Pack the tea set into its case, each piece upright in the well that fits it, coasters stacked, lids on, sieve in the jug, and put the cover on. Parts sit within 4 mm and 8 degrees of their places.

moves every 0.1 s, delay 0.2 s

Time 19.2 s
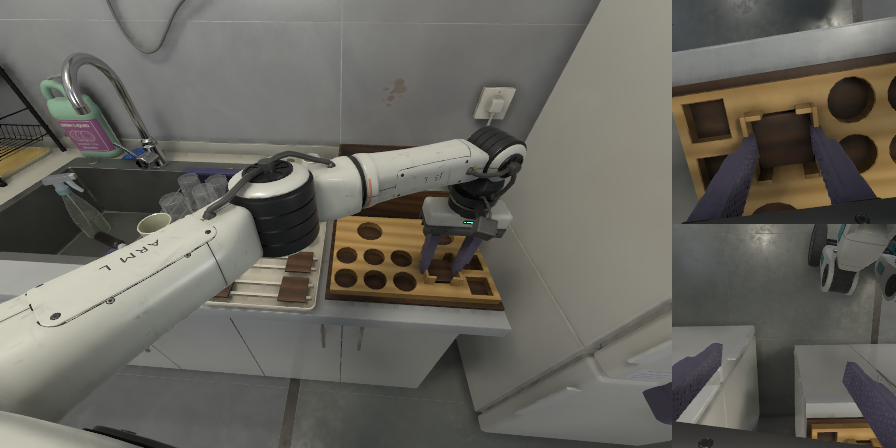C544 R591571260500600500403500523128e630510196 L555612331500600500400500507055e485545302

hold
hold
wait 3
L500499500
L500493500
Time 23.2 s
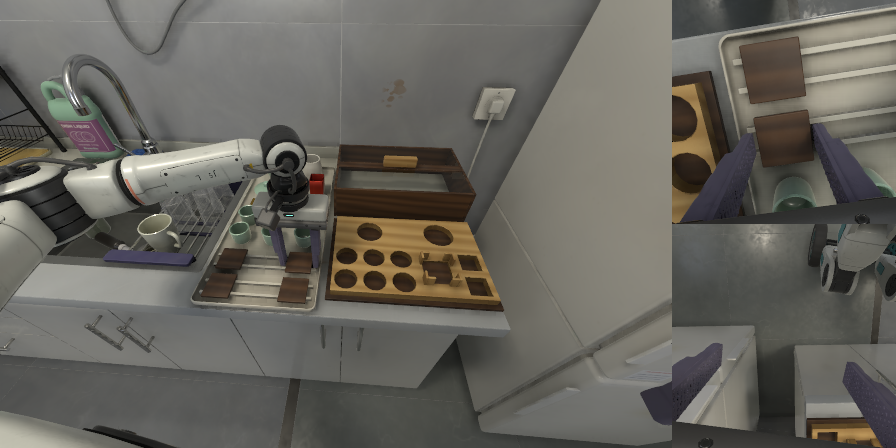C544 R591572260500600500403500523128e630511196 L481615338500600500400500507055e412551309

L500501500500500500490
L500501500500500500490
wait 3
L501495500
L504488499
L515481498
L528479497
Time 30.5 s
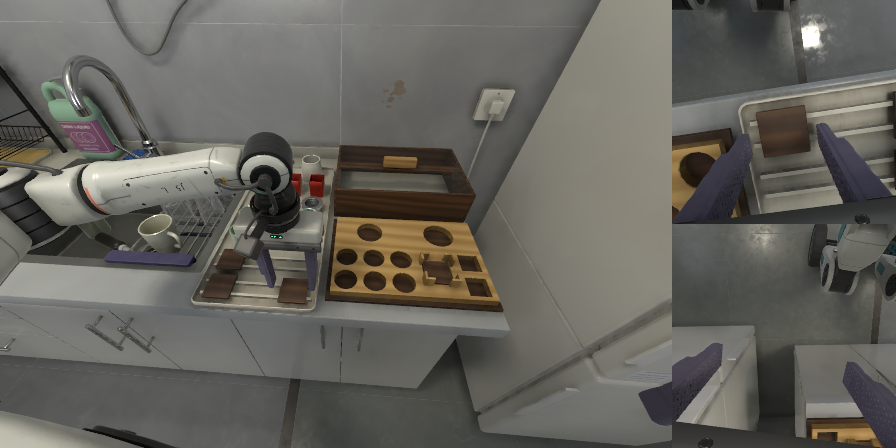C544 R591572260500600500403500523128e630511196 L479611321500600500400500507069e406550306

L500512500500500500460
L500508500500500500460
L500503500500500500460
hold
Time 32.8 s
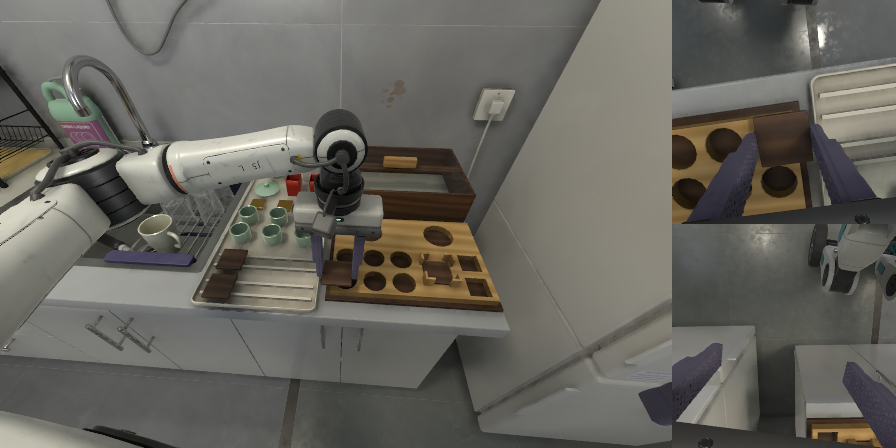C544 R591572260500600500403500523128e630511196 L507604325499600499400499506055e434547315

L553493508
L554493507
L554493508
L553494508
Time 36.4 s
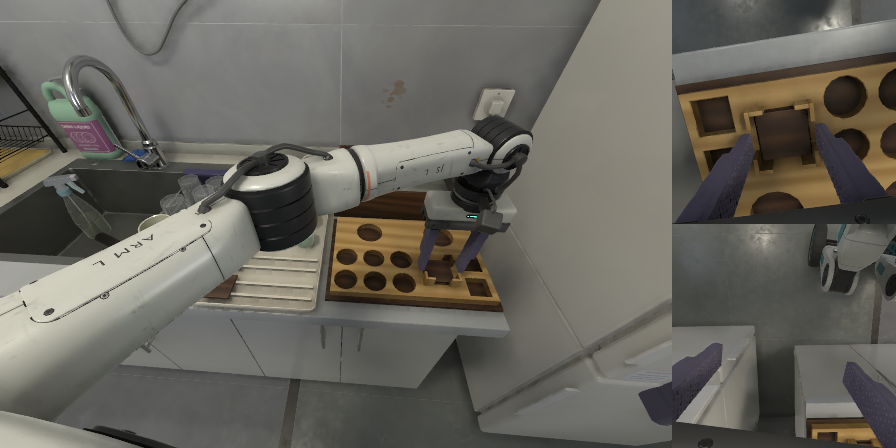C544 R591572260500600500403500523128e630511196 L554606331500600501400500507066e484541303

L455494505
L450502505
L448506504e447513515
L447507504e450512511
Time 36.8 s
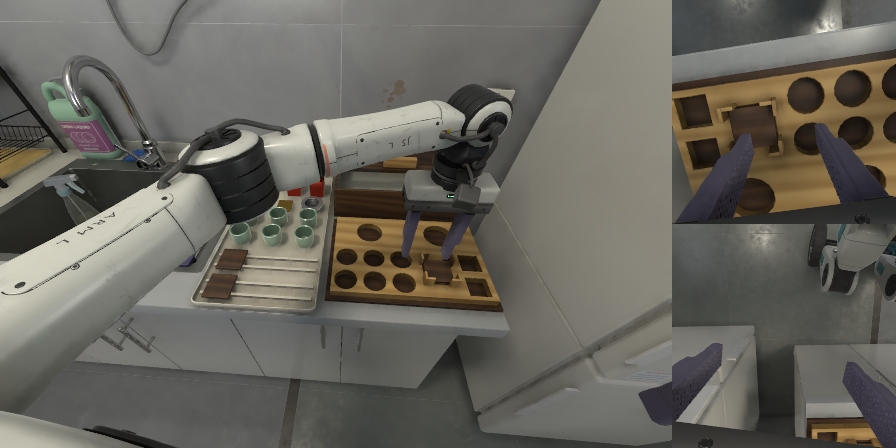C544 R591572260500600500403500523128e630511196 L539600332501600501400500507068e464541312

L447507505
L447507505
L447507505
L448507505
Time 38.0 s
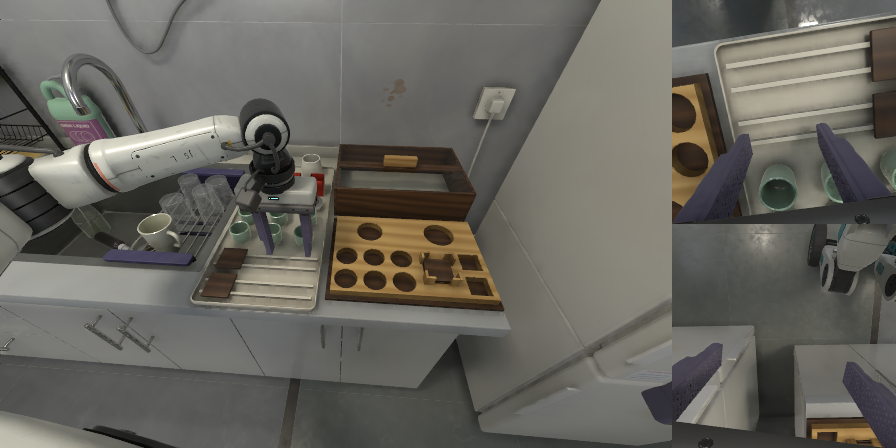C544 R591572260500600500403500523128e630511196 L471607339501600500400501507069e401547304

L452506504
L459505504
L470503503
L482502502
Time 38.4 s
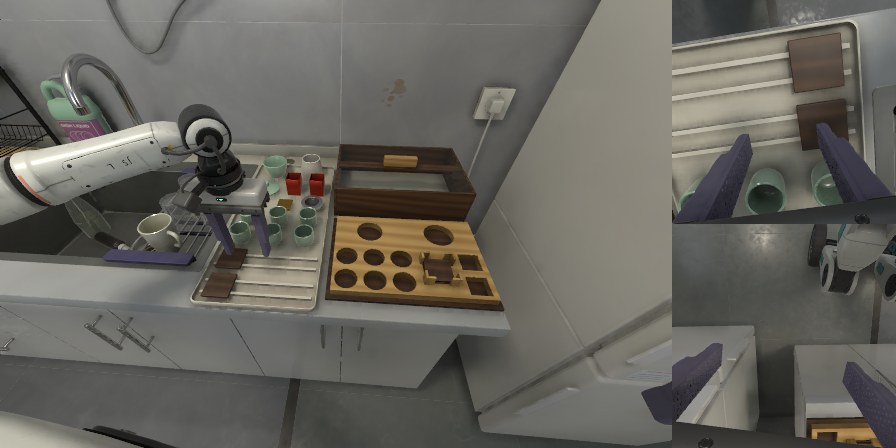C544 R591572260500600500403500523128e630511196 L449609341501600500400501507069e388546294

L492501501
hold
hold
hold
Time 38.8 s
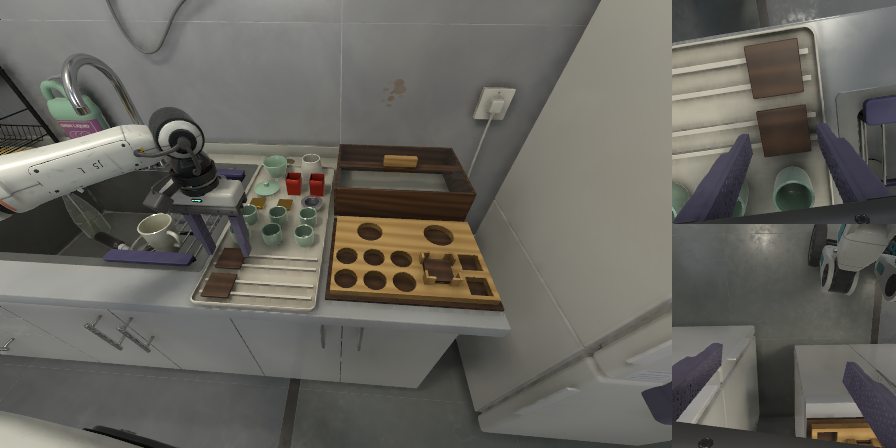C544 R591572260500600500403500523128e630511196 L442610341500600500400500507069e386546291

L500505500
L500510499
L500512499
L500511499500500500460
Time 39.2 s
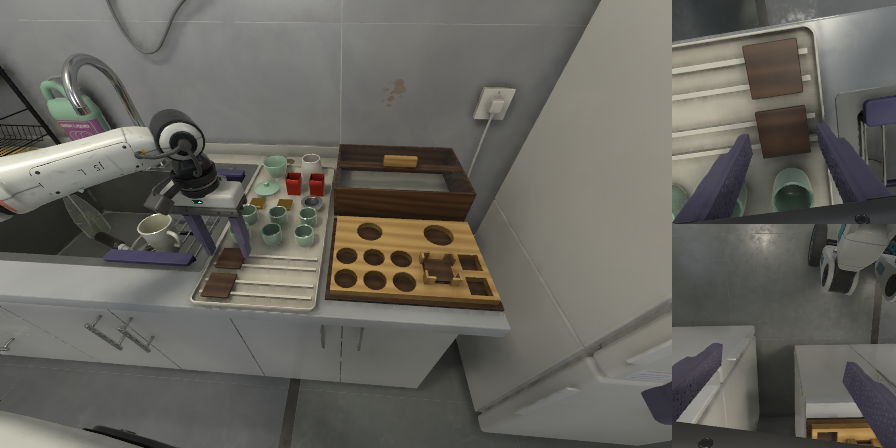C544 R591572260500600500403500523128e630510196 L442612341500600500400500507069e386547291

L500507500500500500460
L500503500500500500460
L500501500500500500460
L500501500500500500490
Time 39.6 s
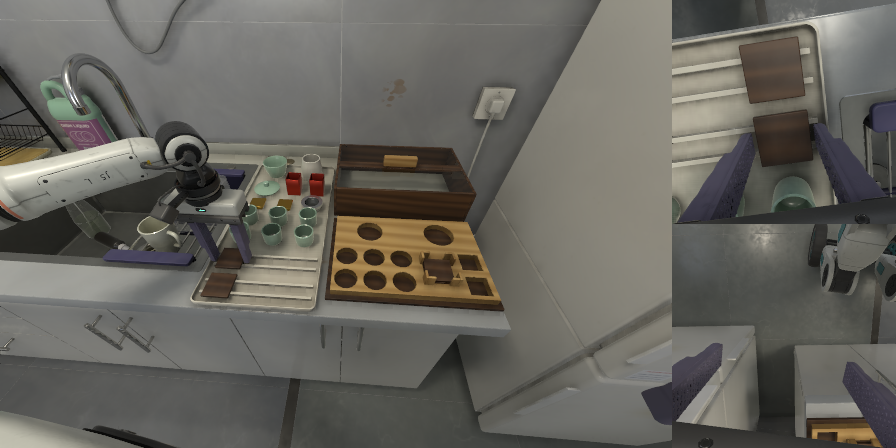C544 R591572260500600500403500523128e630511196 L442615341500600500400500507055e386547291

L500501500500500500490
L500501500500500500490
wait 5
L500494500
L502487499
L514480499
L527478497
L541483496e523495521
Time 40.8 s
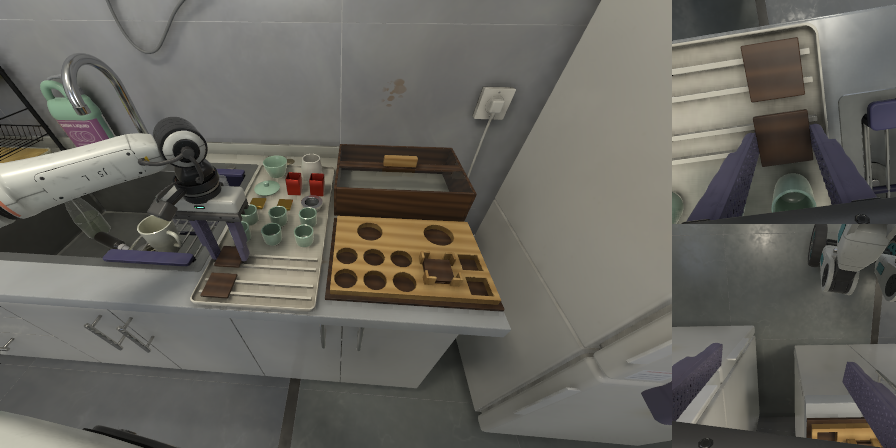C544 R591572260500600500403500523128e630510196 L443611341500600500400500507055e387546292

L549490495
L553494495
L555496495
L555495495
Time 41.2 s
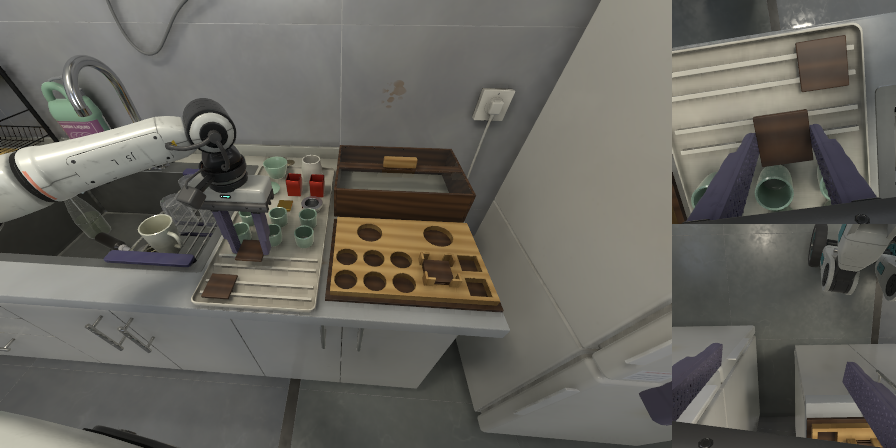C544 R591573260500600500403500523128e630511196 L462606339500600500400500507055e399546303

L554495495
L554495495
L555495494
L555495494
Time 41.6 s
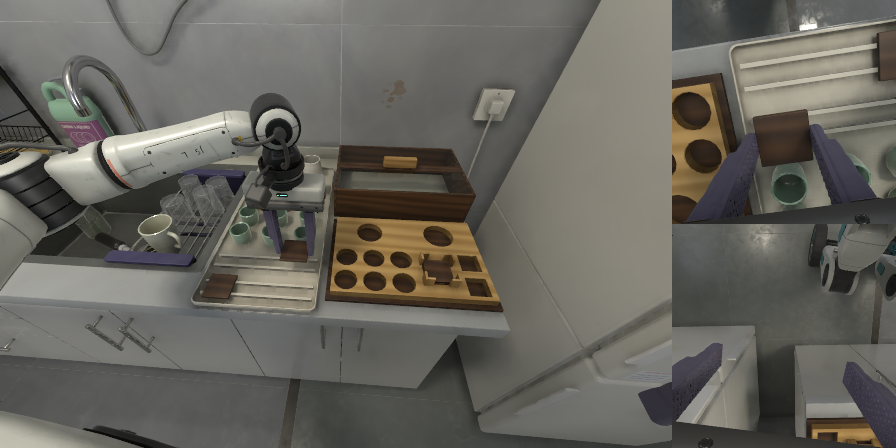C544 R591572260500600500403500523128e630511196 L486604337500600500400500507055e419547312

L554495495
L554495495
L555495495
L555495495
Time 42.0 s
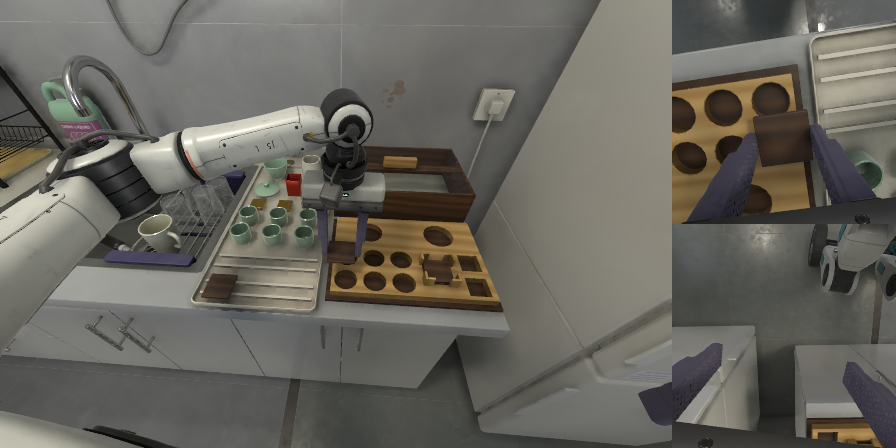C544 R591572260500600500403500523128e630511196 L509602335499600500400499507055e441545315

L554495495
L554495495
L554496495
L550501495501501499500
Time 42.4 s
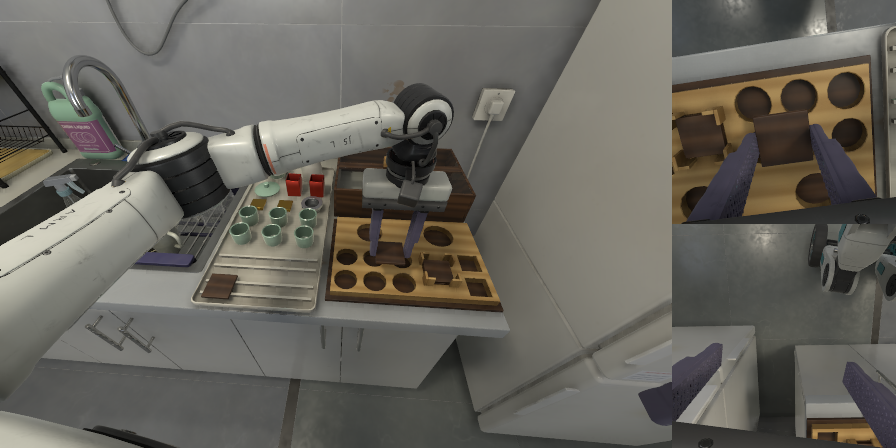C544 R591572260500600500403500523128e630511196 L533599332499600499400499507055e465541312

L543506496
L527510498
L511513501
L501509502
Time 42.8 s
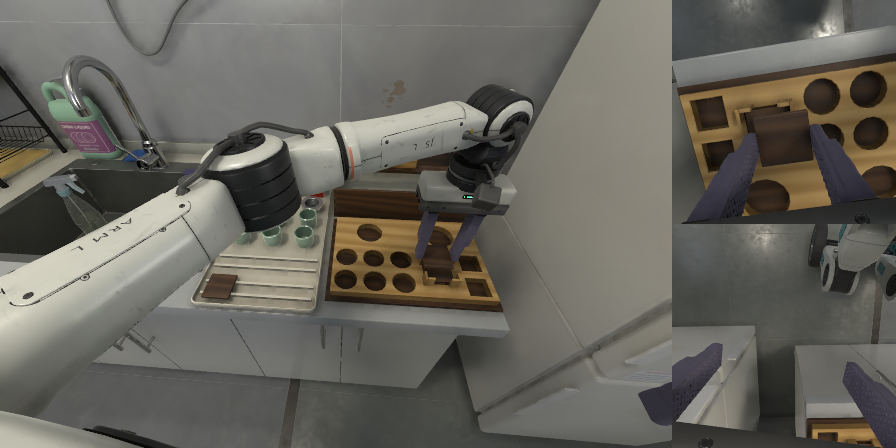C544 R591573260500600500403500523128e630511196 L553600330499600499400499507055e485540303

L500503501
L500500500
hold
L499501500
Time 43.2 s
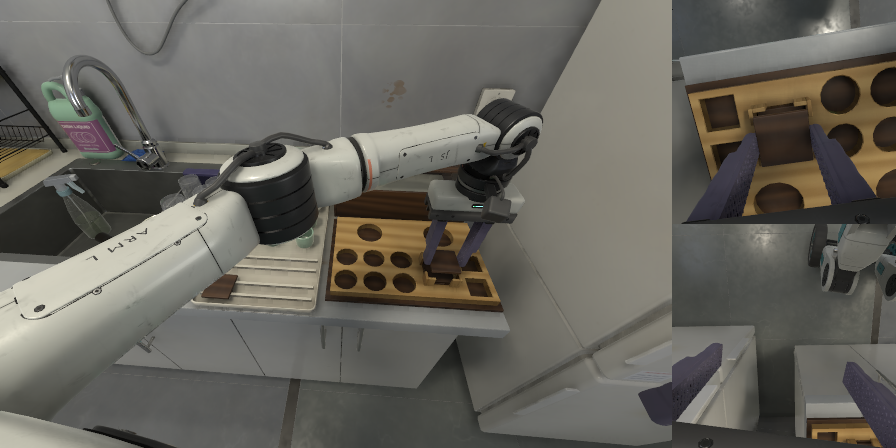C544 R591572260500600500403500523128e630511196 L555603330500600500400500508055e485541303

L499505501
L500509502500499500500
L500512501
L500512500
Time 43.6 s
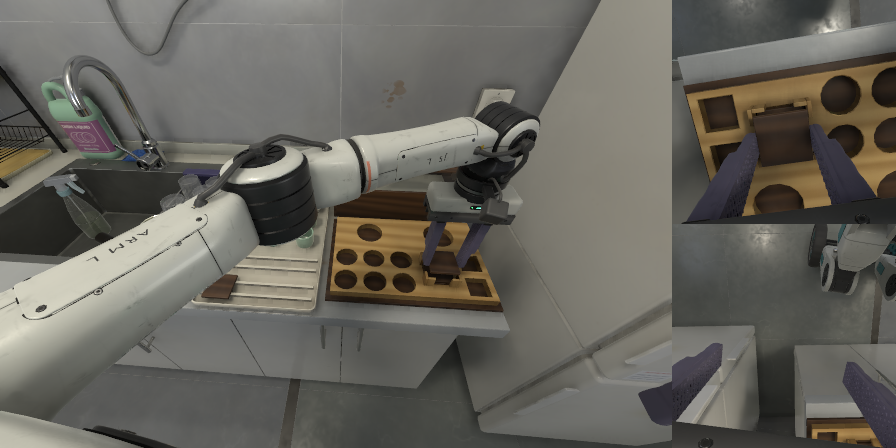C544 R591572260500600500403500523128e630511196 L554605331500600500400500507055e485542303

L500511500
L500510500
L500506500
hold
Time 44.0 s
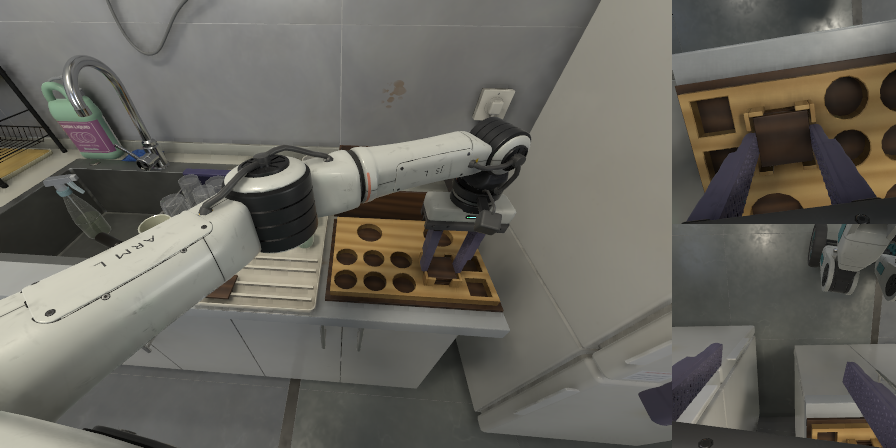C544 R591572260500600500403500523128e630511196 L554610331500600500400500507055e485544302

hold
L500500500500500500511
hold
hold
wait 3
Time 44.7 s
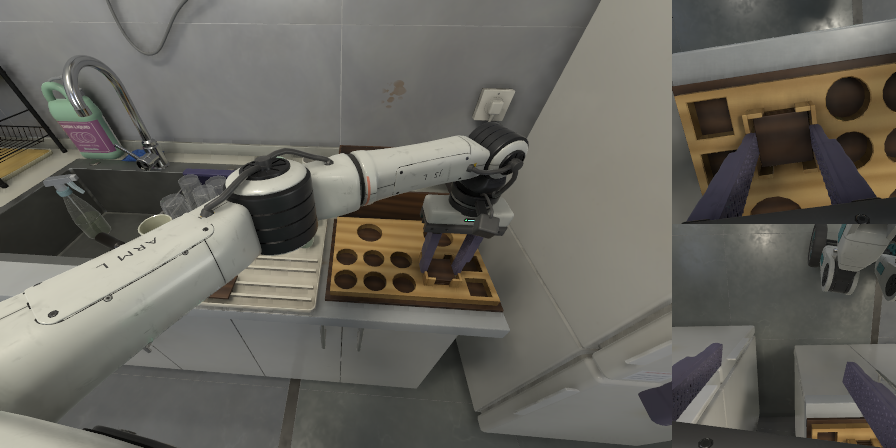C544 R591572260500600500403500523128e630511196 L554611331500600500400500507066e485545302

L500499500
L500494500
L500487500
L498478500
L494473500
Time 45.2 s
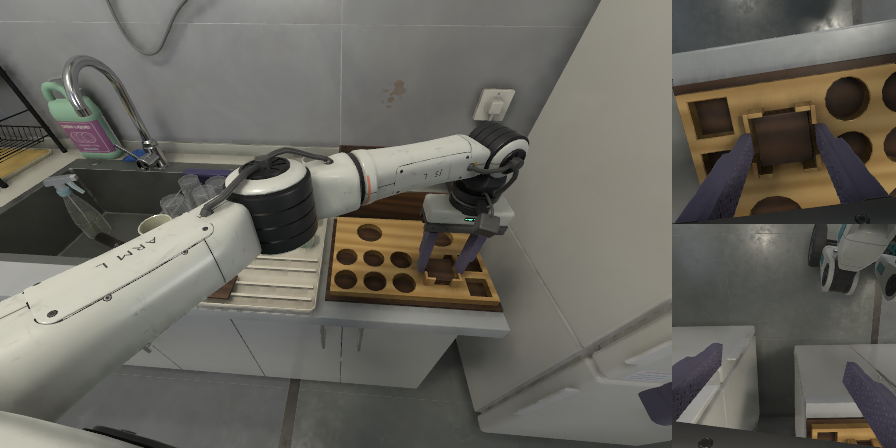C544 R591572260500600500403500523128e630511196 L554609331500600500400500507066e485543303

L480478499
L465487498500500500503
L453497498
L449504497
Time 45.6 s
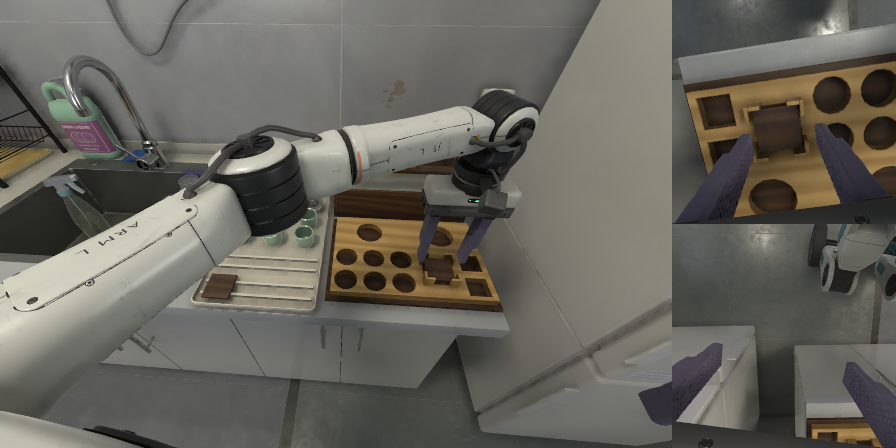C544 R591573260500600500403500523128e630511196 L548600331500600501400500507066e474540309

L447506496
L447507496e448512509
L447507496
L447507496
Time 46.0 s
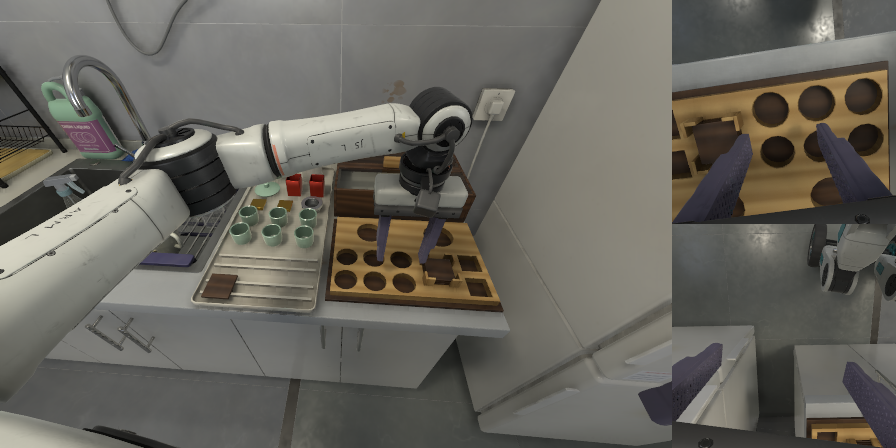C544 R591573260500600500403500523128e630511196 L527600329501600501400501507069e450544315

L447507496
L447507496
L447507496
L447507497
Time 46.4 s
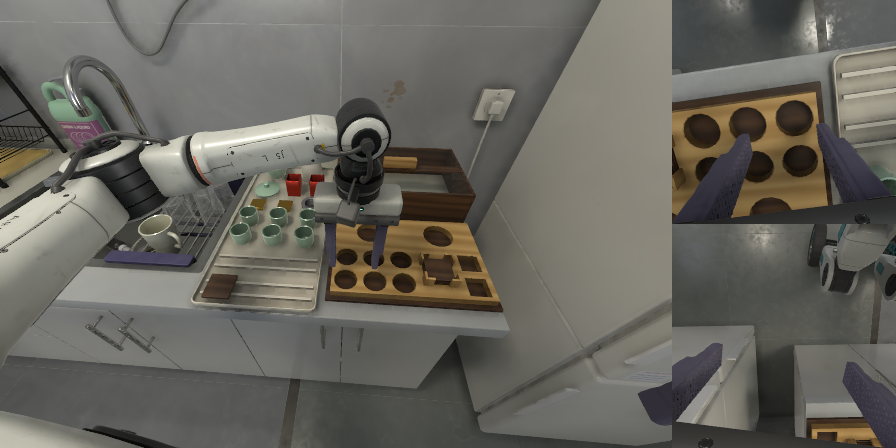C544 R591573260500600500403500523128e630511196 L504603327501600501400501507069e427547314

L447507497
L448507497
L448506496499500501500
L448506496
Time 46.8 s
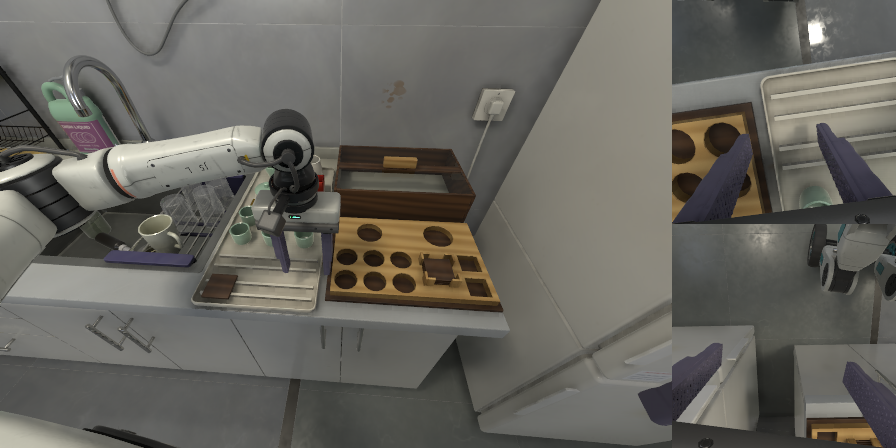C544 R591573260500600500403500523128e630511196 L481606326501600501400501507069e405548306

L448506497
L448506497
L452506497
L459505497
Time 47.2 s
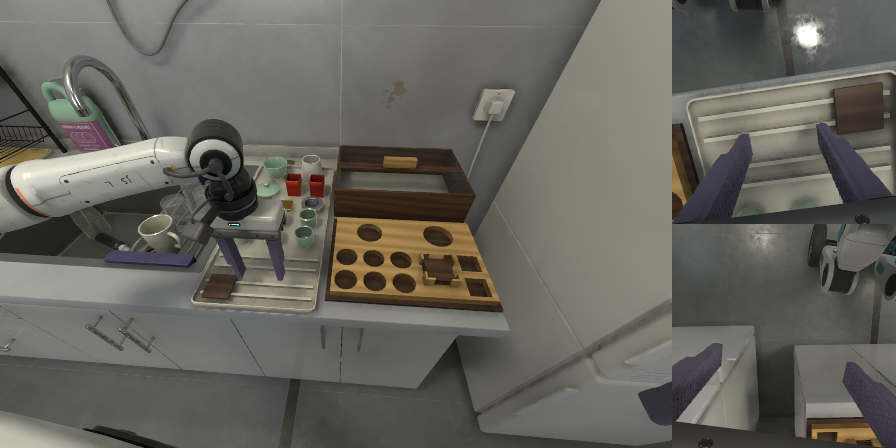C544 R591573260500600500403500523128e630511196 L458609324501600500400501507069e387547292

L470503498
L482502499
L491501500
hold
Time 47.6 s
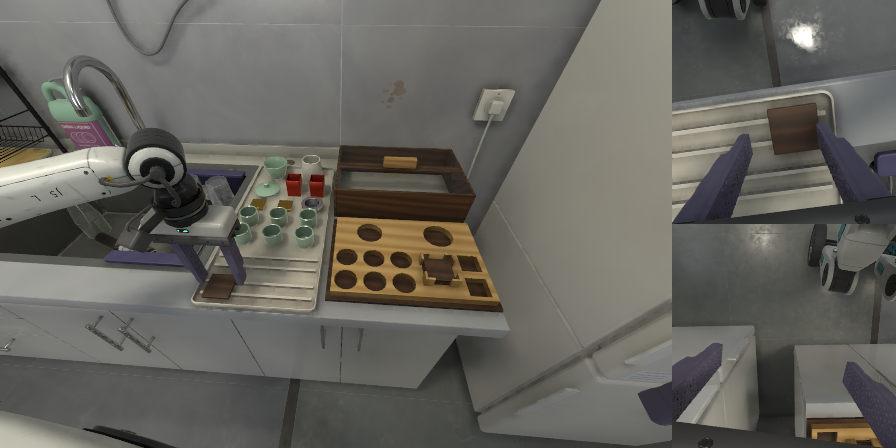C544 R591573260500600500403500523128e630511196 L442610323501600500400501507069e378545282

L500500500
hold
L500501500
L500505500
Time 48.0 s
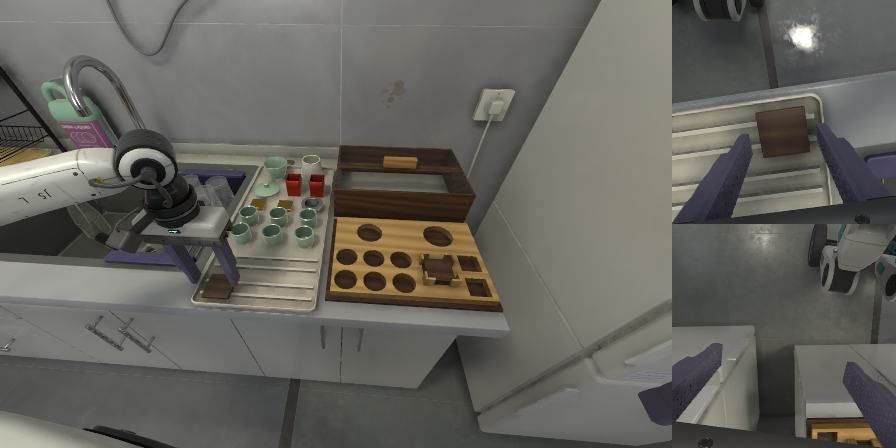C544 R591573260500600500403500523128e630511196 L441610323500600500400500507069e378545282

L501510500
L501513500
L500512500500500500460
L500508500500500500460
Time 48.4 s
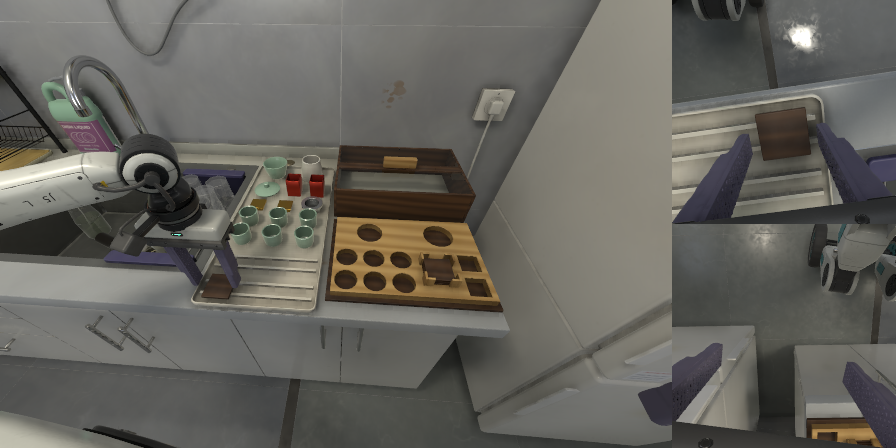C544 R591573260500600500403500523128e630511196 L441613323500600500400500507069e378546282

L500504501500500500460
L500501501500500500460
L500501500500500500490
L500501500500500500490
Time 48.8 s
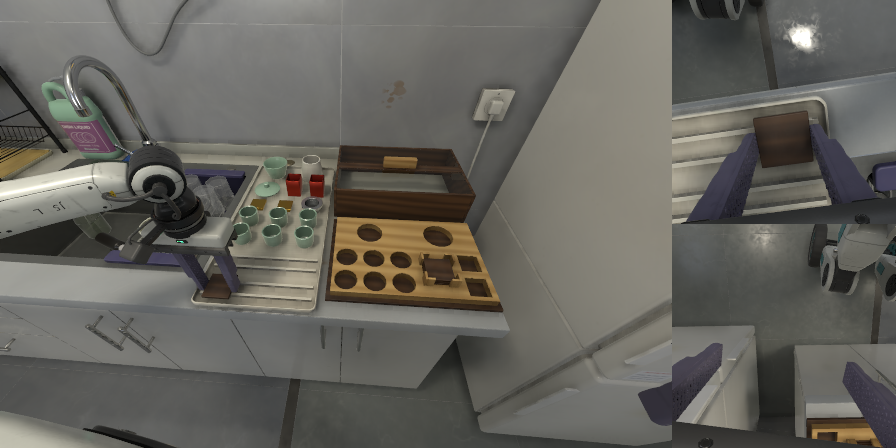C544 R591573260500600500403500523128e630511196 L441616323500600500400500507055e378547282

L500501500500500500490
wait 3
L500495500
L503487500
L514480501
L528479502
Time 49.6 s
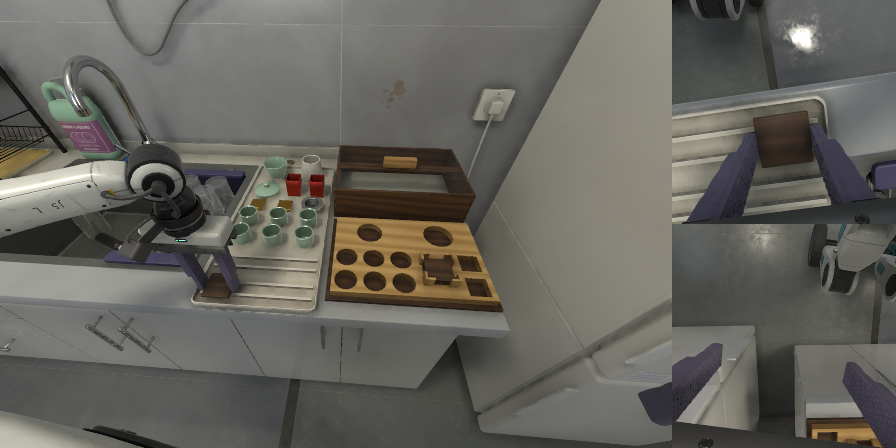C544 R591573260500600500403500523128e630511196 L442614323500600500400500507055e379546283

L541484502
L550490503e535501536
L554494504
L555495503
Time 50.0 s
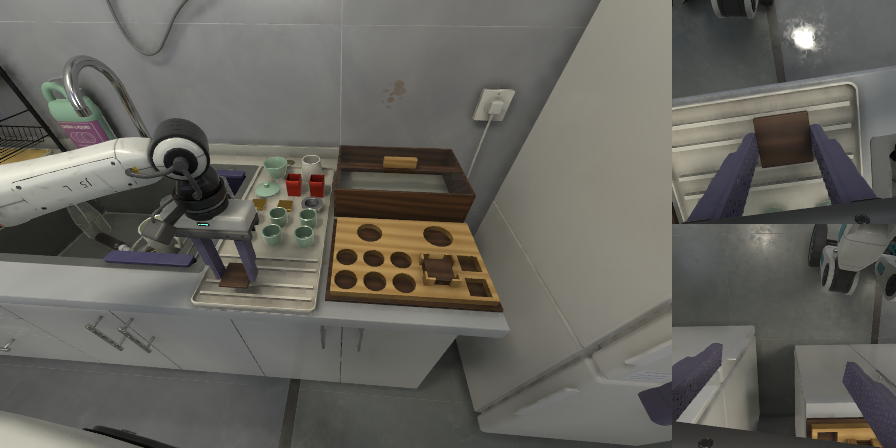C544 R591572260500600500403500523128e630511196 L458606324500600500400500507055e390546295

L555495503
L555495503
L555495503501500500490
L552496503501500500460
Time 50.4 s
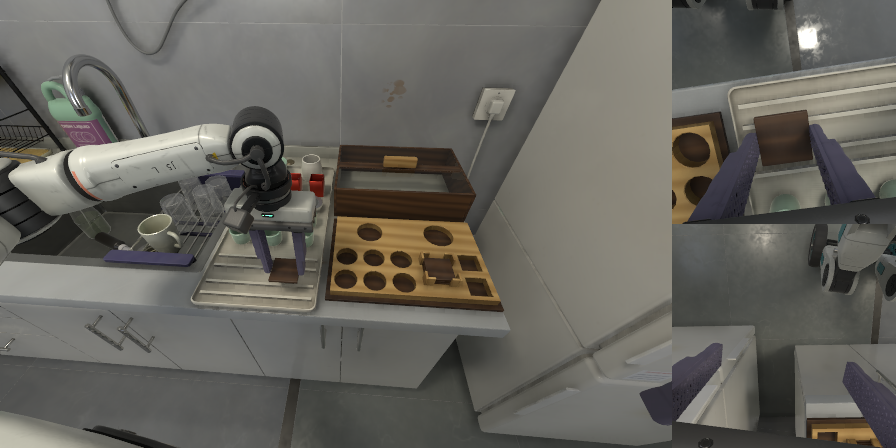C544 R591572260500600500403500523128e630511196 L482604326499600499400499507045e410547309

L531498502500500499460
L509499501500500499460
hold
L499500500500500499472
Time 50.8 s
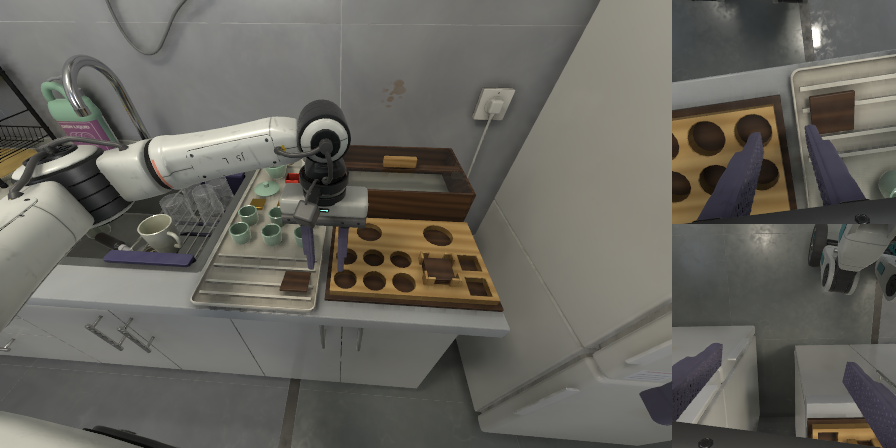C544 R591572260500600500403500523128e630511196 L496603327499600500400499506028e424547313

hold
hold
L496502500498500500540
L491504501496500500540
